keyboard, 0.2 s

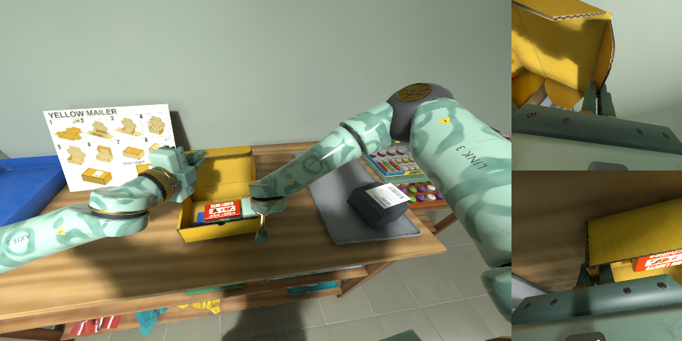R 11 477 320, -7 91 40, -99 0 -16, 9. L -142 270 348, 33 21 92, -4 -97 24, 5. Base. Head -13 42. Camera 518, 0 68 74, 100 0 0

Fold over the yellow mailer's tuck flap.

R> x9 L> f7 s1 i7 j1 z2
